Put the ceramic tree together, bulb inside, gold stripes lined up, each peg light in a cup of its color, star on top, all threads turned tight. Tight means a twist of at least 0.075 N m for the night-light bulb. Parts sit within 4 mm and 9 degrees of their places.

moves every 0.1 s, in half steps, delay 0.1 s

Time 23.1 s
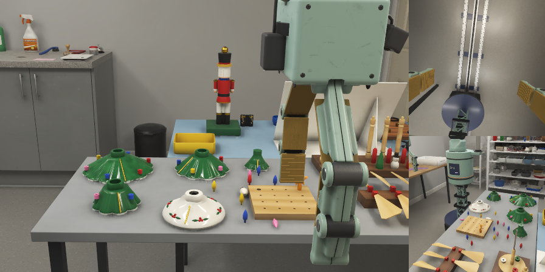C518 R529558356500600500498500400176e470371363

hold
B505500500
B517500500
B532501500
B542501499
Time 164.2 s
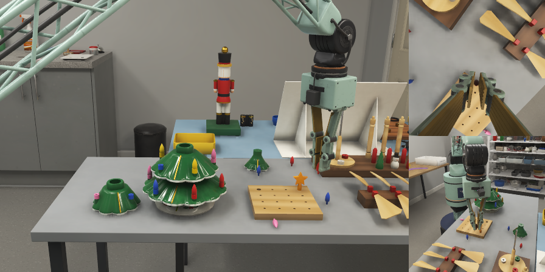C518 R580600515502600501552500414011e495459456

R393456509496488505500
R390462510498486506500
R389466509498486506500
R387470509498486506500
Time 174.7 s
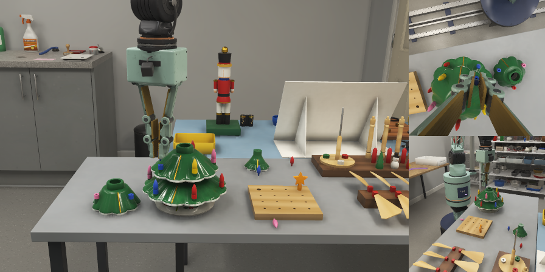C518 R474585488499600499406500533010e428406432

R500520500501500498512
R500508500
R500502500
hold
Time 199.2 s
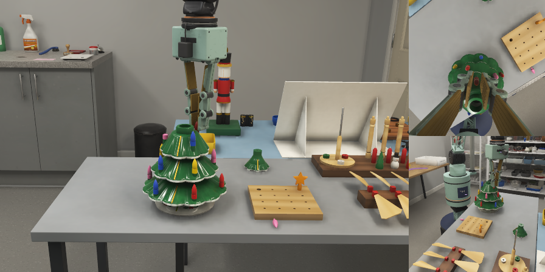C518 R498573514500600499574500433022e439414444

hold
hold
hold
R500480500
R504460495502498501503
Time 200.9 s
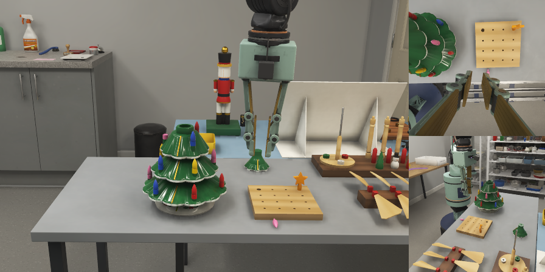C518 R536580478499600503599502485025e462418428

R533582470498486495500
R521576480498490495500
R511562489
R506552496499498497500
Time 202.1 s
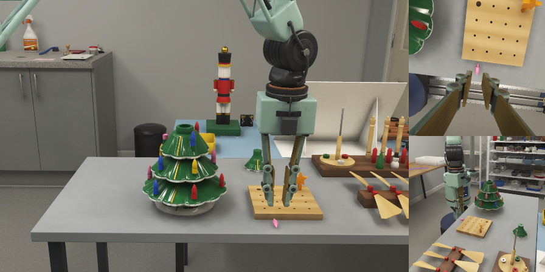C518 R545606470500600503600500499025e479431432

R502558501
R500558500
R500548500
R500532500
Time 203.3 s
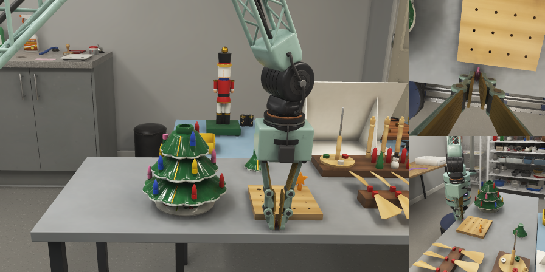C518 R545621470500600503600500499011e487439436

hold
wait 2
R500478500
R500452500
R497420501
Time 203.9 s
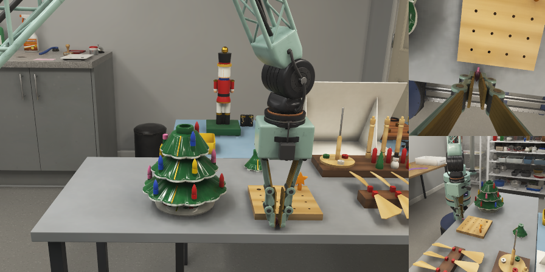C518 R545618470500600503600500499011e486438436

R495402502497496501500
R488390504490494503500
R482390508486492503500
R473392513480486501500
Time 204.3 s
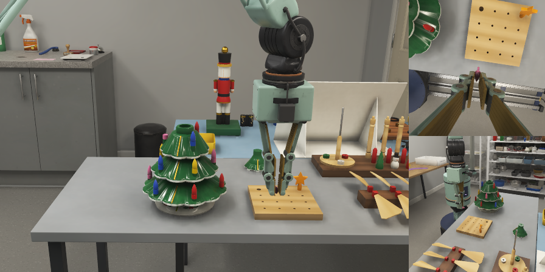C518 R543596471501600500600499502011e474427431

R464396516474480500500
R452410522466474499500
R443424525458470496500
R439444528456470491500
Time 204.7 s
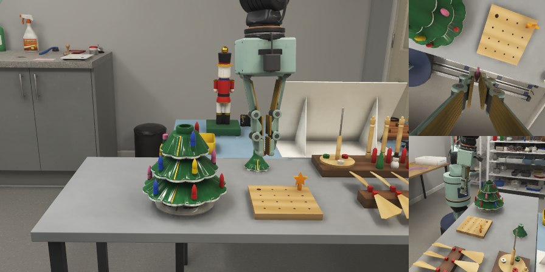C518 R534575475504598482598499519011e459418434

R439460528457470489500
R439474528458468487500
R440482526458468486500
R441488528462468483500
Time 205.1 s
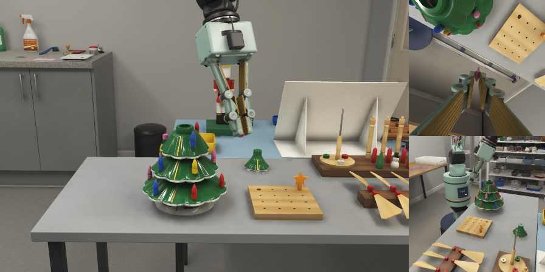C518 R521566481521588457591499542011e445417446

R439492528462470481500
R439492528466470478500
R441494528467468476500
R439492528467470476500
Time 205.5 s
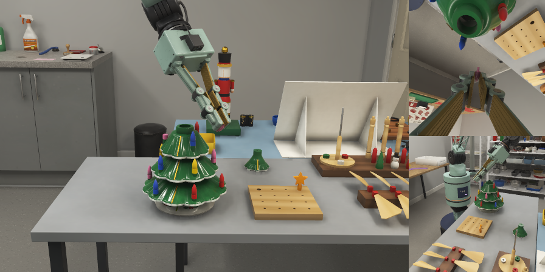C518 R508564486546569444578499563011e432419460

R439492529470470473500
R439492528472470472500
R441492528473470470500
R441492528475470466500
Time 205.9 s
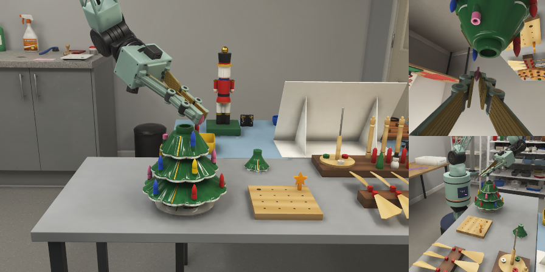C518 R495562493572545447560499580011e417424474

R439496528477470465500
R439500528480470464500
R442504526482472465500
R449510525485474466500
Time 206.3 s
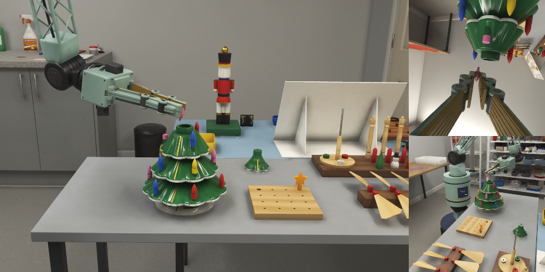C518 R482561499591516463538499593011e401434490

R455520521490478470500
R465530516492484477500
R476536512493490484500
R489532506497496490500
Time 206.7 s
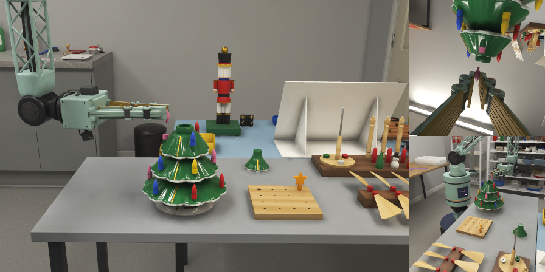C518 R472566504597495478522500598011e390450506

R497522501
R501510498
hold
R501500498
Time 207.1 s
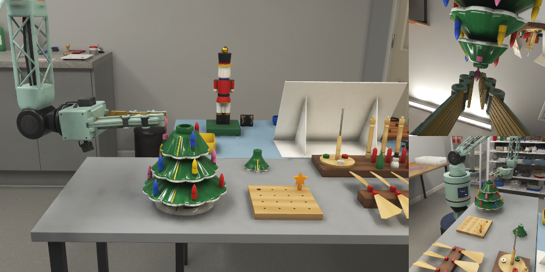C518 R471569504597492479521500598011e389459513

hold
hold
hold
R500512500
R500522500
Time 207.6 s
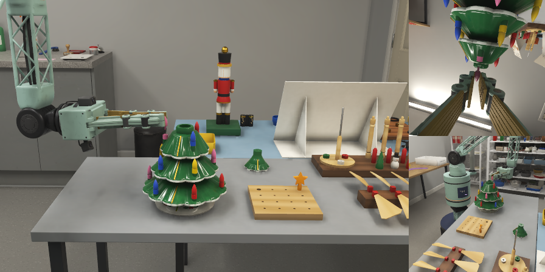C518 R471570504597492479521500598011e389458513

R500522500
R498514499
R500512500
R500510500
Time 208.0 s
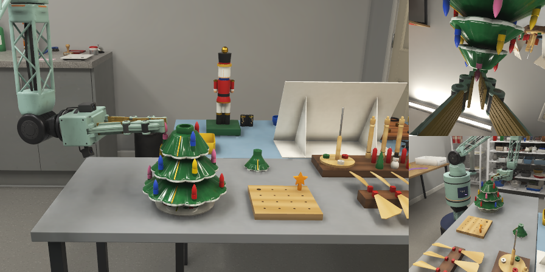C518 R471574504597492479521500598011e389462516

R500506500
hold
hold
R500500500500500500510
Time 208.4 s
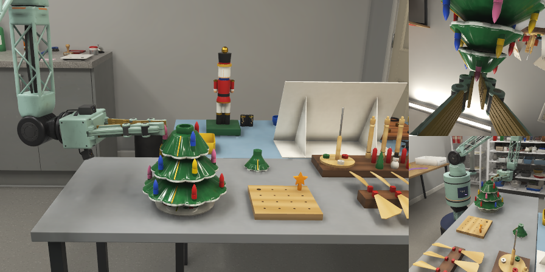C518 R471575504597492479521500598011e389464516

R500500500500500500509
hold
hold
R500496500
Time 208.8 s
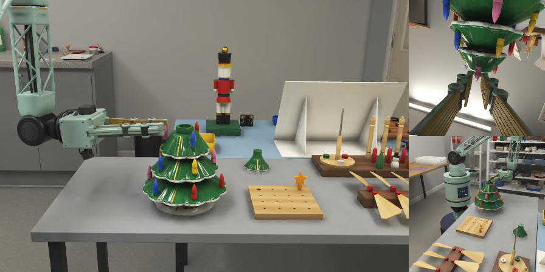C518 R471575504597492479521500598020e389463516

R500476500
R503456503501502503526
R522452515503512514500
R543454532507522525500
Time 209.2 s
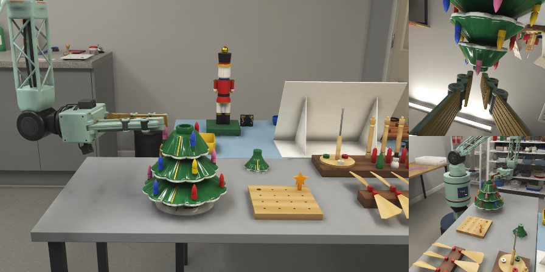C518 R471570504597493478522500598020e389458513

R559466545513530533500
R570486558516536541500
R578504563522538543500
R582512565528538543500
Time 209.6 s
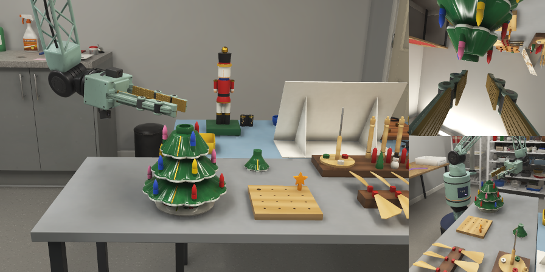C518 R483563513588518456544500590046e402442498

R582516565531536540500
R581516567535536537500
R581518567541536533500
R582520565542536530500
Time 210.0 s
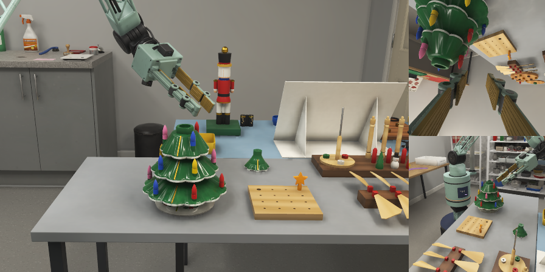C518 R501566528558554439571502570046e423443494

R582522565545536527500
R582528565546536525500
R582528565548538519500
R581536567552540516500
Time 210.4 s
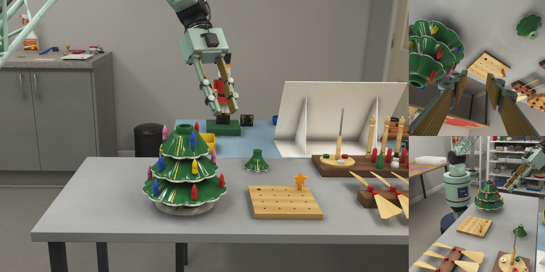C518 R518569543525581447589501545046e446452493

R579544566553540513500
R579552566555538509500
R572562561552536506500
R562568549544530503500
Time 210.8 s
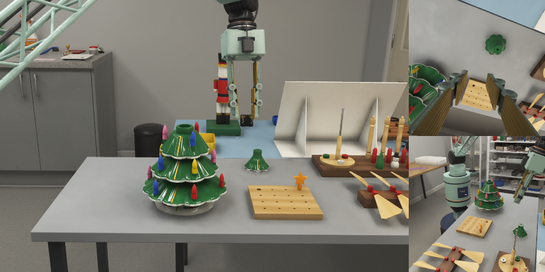C518 R535578558503597475599501515046e465461489

R542570536535522499500
R524564520522514498500
R511548511514506497500
R505536504
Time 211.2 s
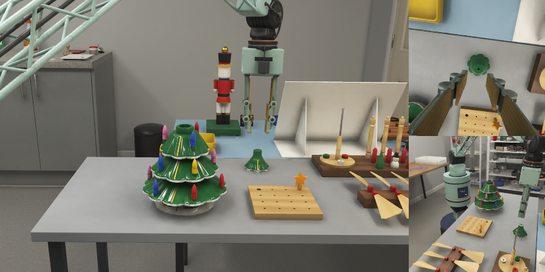C518 R546592566499600496600501497046e475466485

R498520499
hold
R498504499
hold
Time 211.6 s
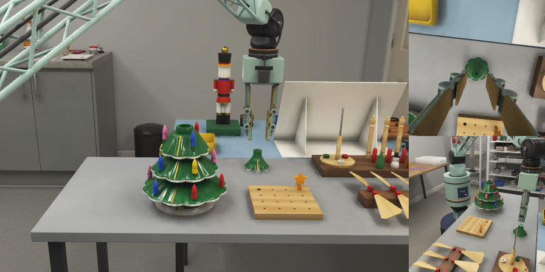C518 R546597567500600499600500497046e475466485

hold
hold
R500516500
R500532500
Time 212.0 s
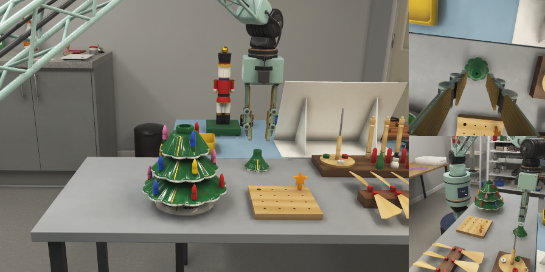C518 R546597567500600500600500497046e475465485

R500548500
R500550500
R499542502
R498528499
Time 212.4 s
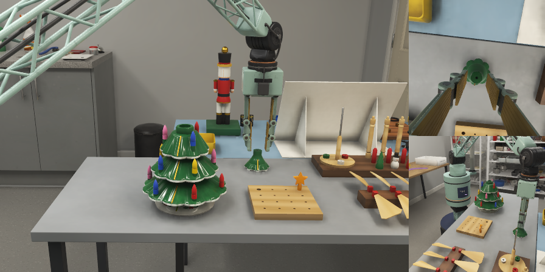C518 R546607567500600499600500497046e477470487

R498514499
R500504500
hold
R500498500500500500460
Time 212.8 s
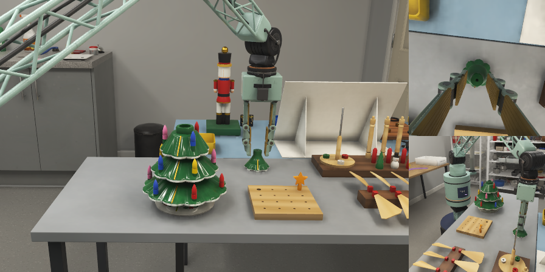C518 R546610567500600500600500497046e477471487

R500500500500500500460
R500500500500500500460
hold
R500500500500500500464
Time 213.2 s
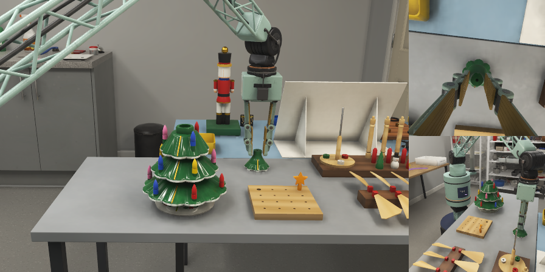C518 R546610567500600500600500497029e477471487

hold
hold
hold
hold
R500480500
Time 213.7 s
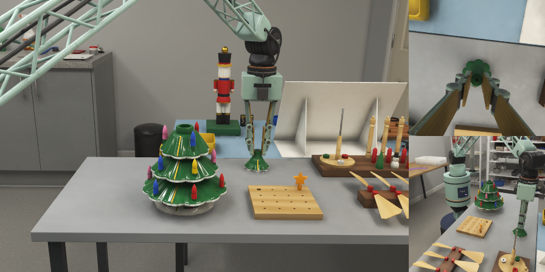C518 R546610567500600500600500497025e477471487

R499454497
R494420493
R491402490500502500500
R482392480
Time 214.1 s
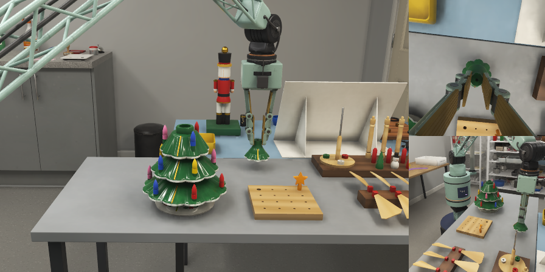C518 R545598566501600500600499497025e475466485

R474394473499502502500
R466400461499504502500
R460408454497506501500
R451418444497506503500
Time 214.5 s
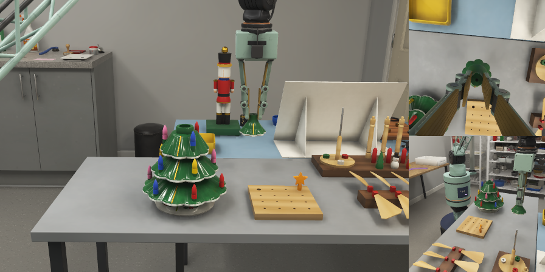C518 R539575559501600501600499494025e467449476

R443426437497504503500
R438436428497506503500
R435446425496506505500
R432458421496506505500
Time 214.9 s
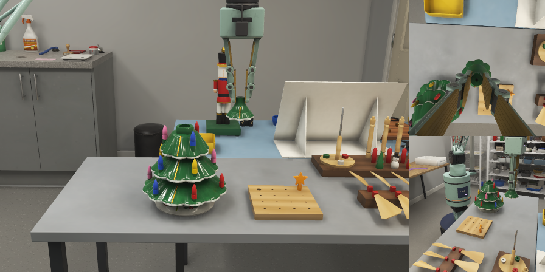C518 R526560544502600502599498489025e455431462

R429466420496508505500
R427472417497508503500
R427478417497508503500
R427480417496506505500
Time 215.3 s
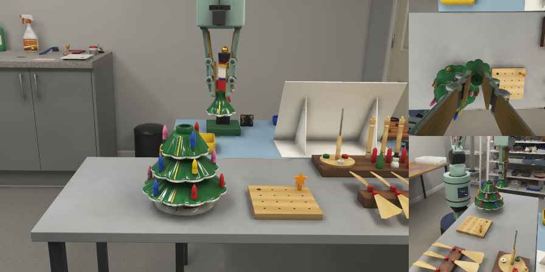C518 R511553526502600502599498484025e442416447

R429482418496506505500
R435486425496506505500
R442492436496506505500
R454500449494506504500
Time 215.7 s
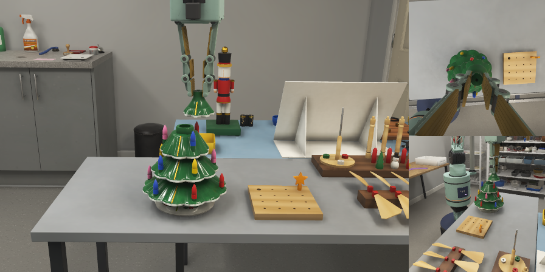C518 R496550509502600502598499479025e429406432

R466504461
R479510477497502503500
R490510487
R497508497
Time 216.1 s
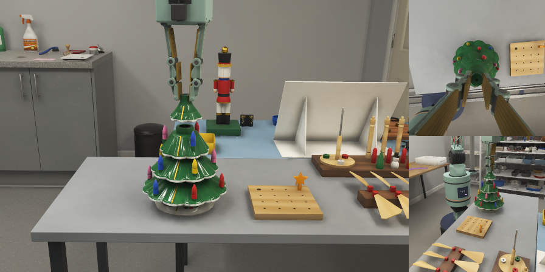C518 R489551502501600501597500477025e424403426

hold
hold
hold
R498512499
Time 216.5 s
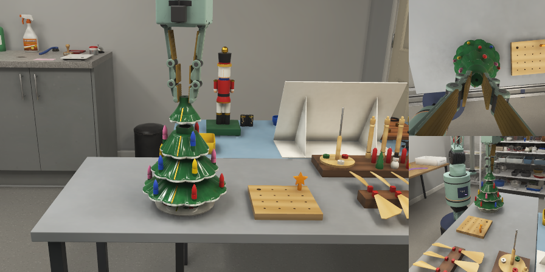C518 R489551502500600500597500477025e425403426

R498524499
R500528500
R500524500
R500520500
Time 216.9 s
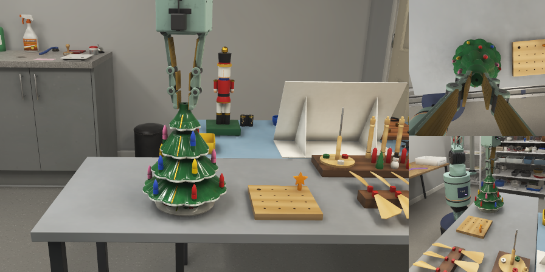C518 R489556502500600500597500477025e426404428

R500516500
R500508500
hold
hold
R500504500500502500515
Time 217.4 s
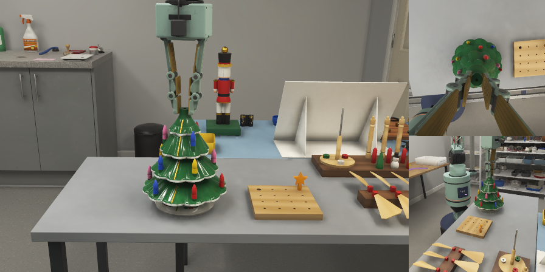C518 R489559502500600500597500477025e427404430

hold
R500504500500500500500
hold
hold
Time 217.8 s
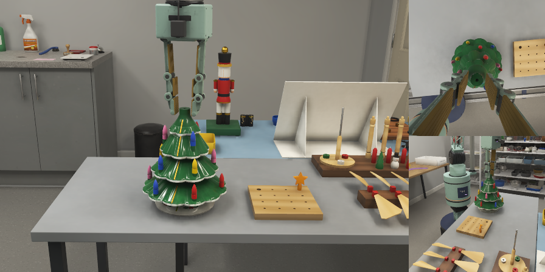C518 R489560502500600500597500476041e427405430

hold
R500488500
R500466500
R521456502500510500484
R561464509500528500500
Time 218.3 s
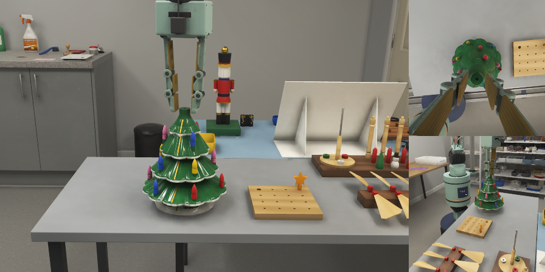C518 R489556502500600500597500476041e426404428

R593484516499542502500
R607504519499548502500
R613516519500552500500
R614522517499554497500
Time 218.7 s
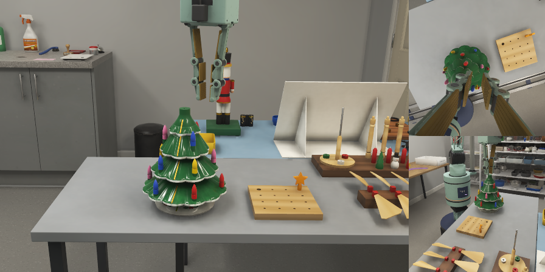C518 R506551505499600500587501450024e436408432

R612526517500552496500
R611530518500552496500
R611534518500550496500
R609542518500550494500
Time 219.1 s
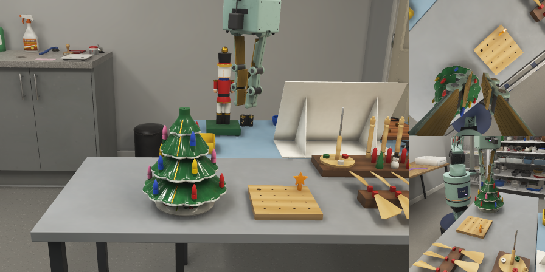C518 R531556509498600499560501420024e453418440

R604552515502548494500
R599560516502546494500
R591574515502542494500
R579584512502536494500
